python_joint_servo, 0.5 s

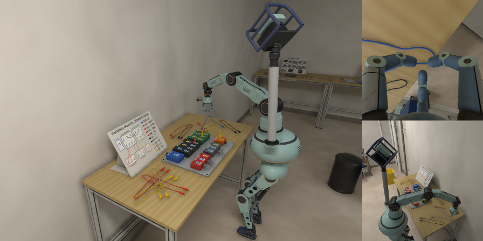R joints 25 58 54 3 62 64, 596 -283 888, 1 0 -100, 0 -100 0, 23, tips 0 -20 132, 17 10 132, -17 10 132. Torso joints 290. Base. Camera -272 1586 1661, 48 -78 -39, -85 -53 0
arm.servo_j([0.433, 1.011, 0.936, 0.057, 1.081, 1.119])
arm.gripper.move(0.023)
arm.move_thumb(0.000, -0.020, 0.132)
arm.move_index(0.017, 0.010, 0.132)
arm.move_middle(-0.017, 0.010, 0.132)
torso.move(0.290)
base.move(0.000, 0.000, 0.000)

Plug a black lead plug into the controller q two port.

arm.servo_j([0.434, 0.984, 0.934, 0.056, 1.112, 1.119])
arm.move_thumb(0.000, -0.019, 0.132)
